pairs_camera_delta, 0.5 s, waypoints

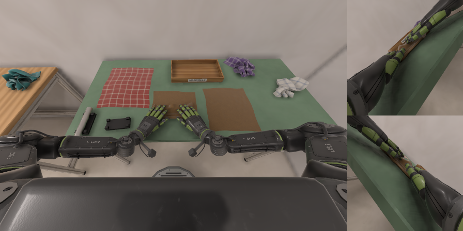R 71 52 639, -23 12 97, -44 -90 0, 28, tips 56 104 74, 27 140 101, 4 155 100, -18 146 96, -40 123 85. L -83 55 640, 23 12 97, -44 90 0, 28, tips 55 -104 75, 26 -138 102, 4 -156 99, -18 -147 95, -40 -122 85. Base. Head 0 58. Camera 1389, 0 -53 -85

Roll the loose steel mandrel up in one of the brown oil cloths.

R: position x=+0 y=+14 z=-7 rotation rx=-0.4 ry=+0.1 rz=-0.1 grip=+1 thumb thumb_x=+0 thumb_y=+0 thumb_z=+0 index index_x=+0 index_y=+3 index_z=-4 middle middle_x=+1 middle_y=-3 middle_z=+4 ring ring_x=+0 ring_y=-2 ring_z=+2 little little_x=+1 little_y=+1 little_z=+0 | L: position x=+0 y=+15 z=-7 rotation rx=-0.7 ry=-0.2 rz=+0.1 grip=+1 thumb thumb_x=+0 thumb_y=+0 thumb_z=+0 index index_x=+1 index_y=-5 index_z=-5 middle middle_x=+1 middle_y=+5 middle_z=+7 ring ring_x=+1 ring_y=+5 ring_z=+5 little little_x=+0 little_y=+0 little_z=+0 | base forward=+0 left=+0 turn_left=+0.0 | head pan=+0.1 tilt=+0.0
